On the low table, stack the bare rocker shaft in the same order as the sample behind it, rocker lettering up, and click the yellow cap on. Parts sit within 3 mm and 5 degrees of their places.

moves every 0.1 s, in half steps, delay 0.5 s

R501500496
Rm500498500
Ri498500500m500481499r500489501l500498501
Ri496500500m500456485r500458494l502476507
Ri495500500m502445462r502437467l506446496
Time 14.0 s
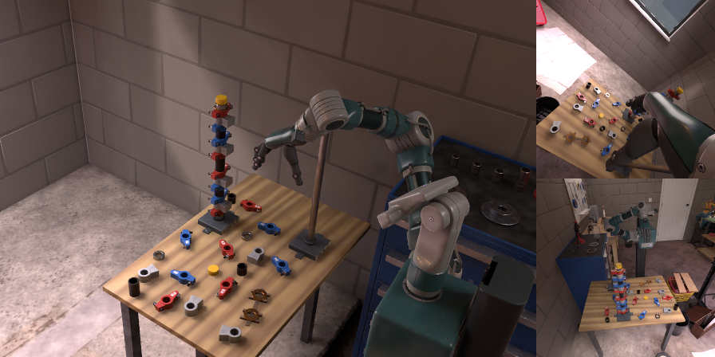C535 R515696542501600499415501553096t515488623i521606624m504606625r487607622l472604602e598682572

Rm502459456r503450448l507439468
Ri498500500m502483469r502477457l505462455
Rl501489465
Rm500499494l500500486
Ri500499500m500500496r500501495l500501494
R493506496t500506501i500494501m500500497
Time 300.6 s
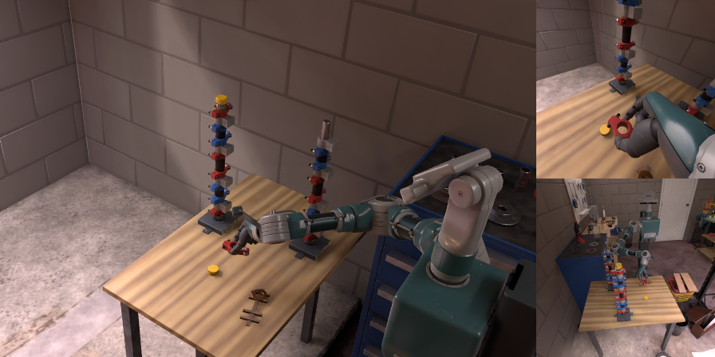C535 R493770571450587501502500600018t515523624i515567625m507545563r490541557l479541552e597736565

R535408555500474500500
R537410554499472502500
R542410553501472502500
R544412551502472501500
R549414548501472498500
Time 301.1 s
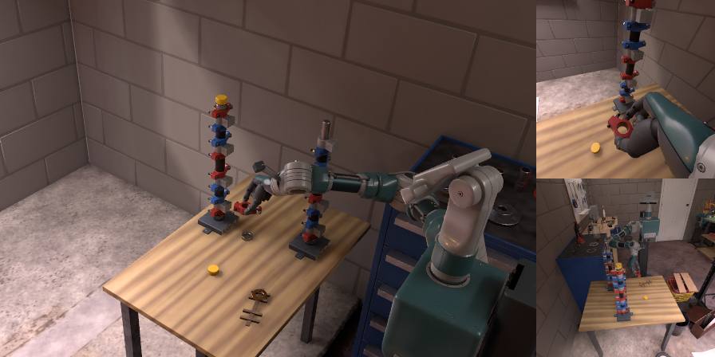C535 R500748584451587489479500598018t515523624i515567625m507545563r490542556l478542551e611722571

R554416547500472500500
R558420547502472501500
R560422547502472501500
R563424544500472500500
R567428543500472500500
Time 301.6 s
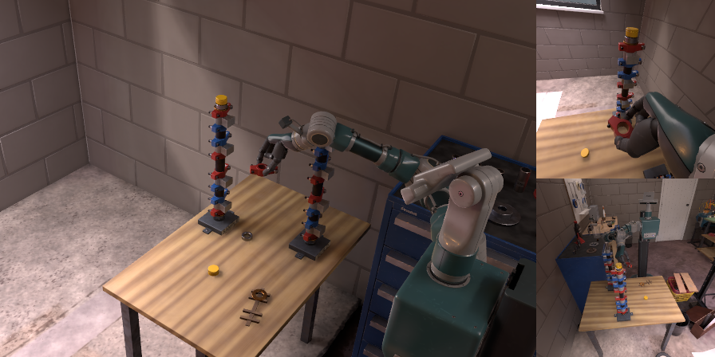C535 R512722600456587476452500588018t515523624i515567625m507545563r490543556l478542551e620713572

R574432542502472501500
R578436542502474499500
R585446537501474498500
R587456532500474500500
R583472524500476500500
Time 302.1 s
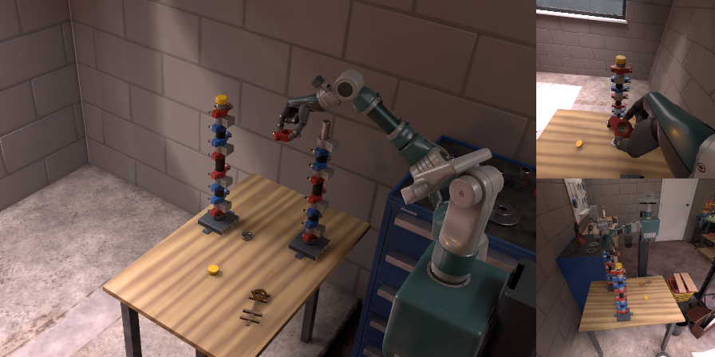C535 R527703612462586466433500574018t515523624i515567625m507545563r490543556l478542551e620706572

R569486512502478499500
R544498497502480499500
R520502487501484498500
R506502487
hold
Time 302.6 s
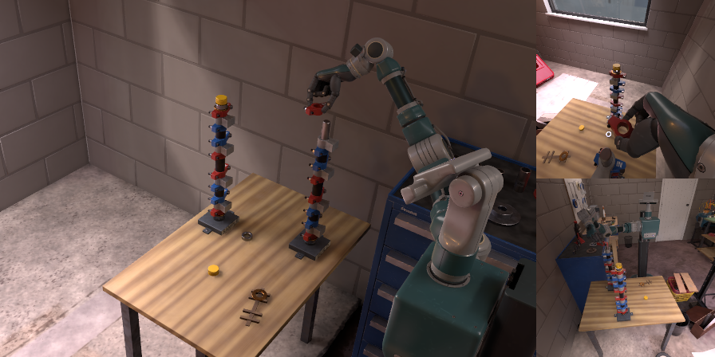C535 R551689623472586457416500554018t514523624i515567625m507545563r490543556l478542551e615694572

hold
R501498496500498500500
hold
hold
hold
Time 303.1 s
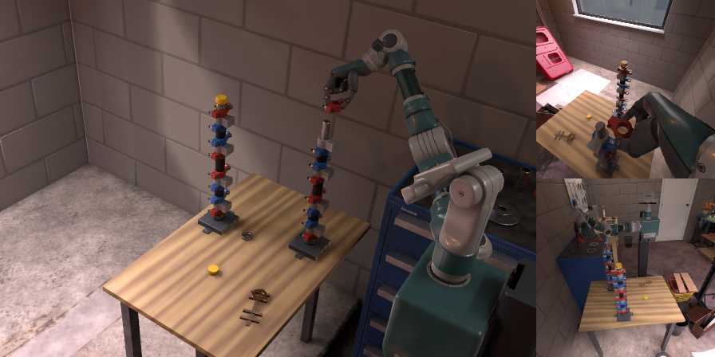C535 R557689622478586455410500544018t514523624i515567625m507545563r490543556l478542551e615692571

hold
R502500492
R503500490
hold
hold
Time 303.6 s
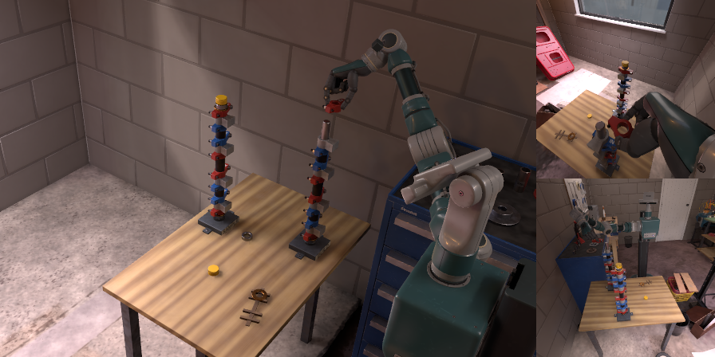C535 R557689623478586454410500543018t514523624i515567625m507545563r490543556l478542551e614691571

hold
R488498474e516514500
R477500454502502499500
R473504447
R474506450
R481508462
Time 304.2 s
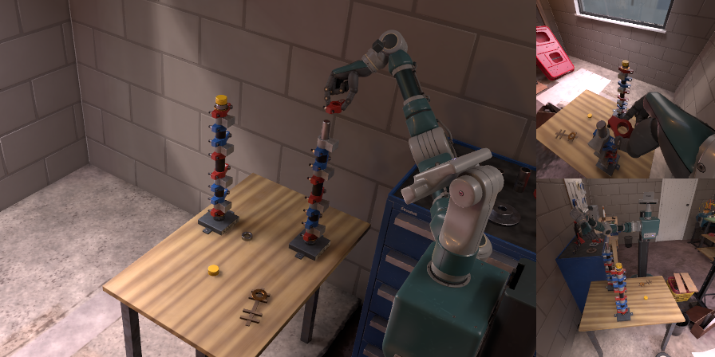C535 R557689622478586454410500544018t514523624i515567625m507545563r490543556l478542551e615692571

R491506479
R497506489
R500508494
R501512496
R501516496500498500500
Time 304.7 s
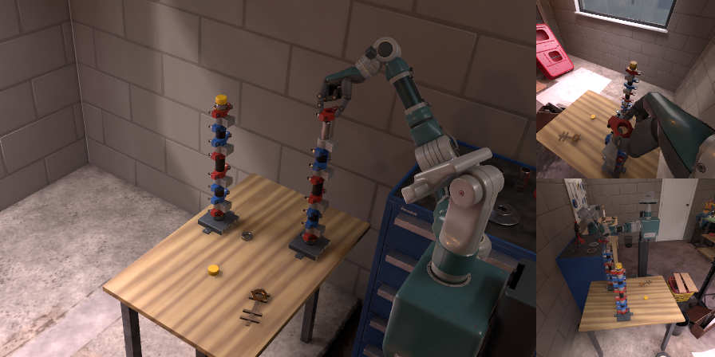C535 R551691611479587456410501544018t514523624i515567625m507545563r490543556l478542551e622700572

R501530496500490500500
R499544496500484500500
R499546496500480500500t504523493
R499540496502480501500
R499528496502486501500
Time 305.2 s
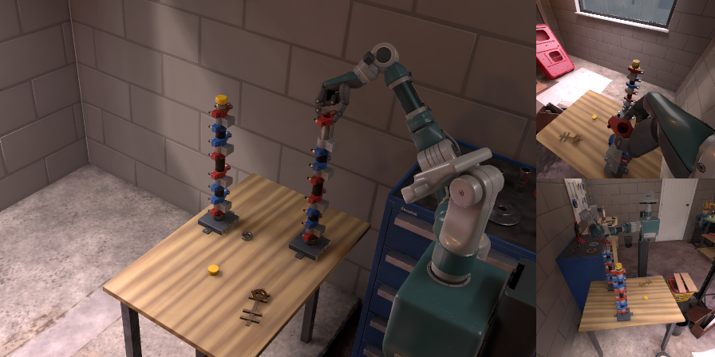C535 R550695610479587455410500543018t514523624i515567625m507545563r490543556l478542551e624702572

R499516496
R500506494
hold
hold
Rt502517496i503483496
